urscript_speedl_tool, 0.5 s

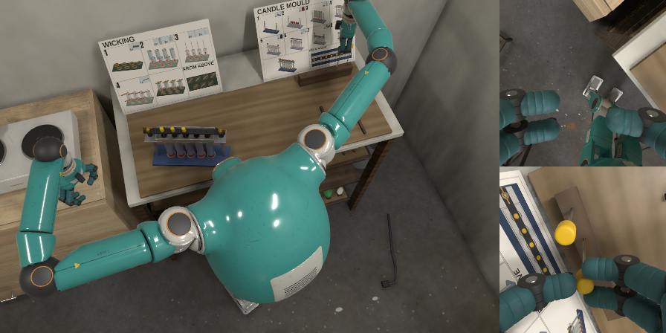R 342 1160 1145, -1 100 1, -4 1 -100, 3, tips 0 -13 130, 12 8 131, -12 8 131. L -507 1069 497, 0 100 0, 46 0 89, 32, tips 0 25 129, 12 -24 131, -12 -24 131. Base. Camera 2193, -2 88 47, 100 2 0

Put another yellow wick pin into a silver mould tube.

speedl(in_tool([0.000, 0.000, -0.041, 0.00, 0.00, 0.00]), a=5) # right
rq_move(255) # right
set_thumb([0.000, 0.009, -0.003]) # right
set_index([0.000, -0.007, -0.003]) # right
set_middle([0.000, -0.007, -0.003]) # right
speedl(in_tool([0.000, 0.000, 0.000, 0.00, 0.00, 0.00]), a=5) # left
rq_move(191) # left
set_thumb([0.000, 0.000, 0.000]) # left
set_index([0.000, 0.000, 0.000]) # left
set_middle([0.000, 0.000, 0.000]) # left
set_base([0.000, 0.000, 0.000])
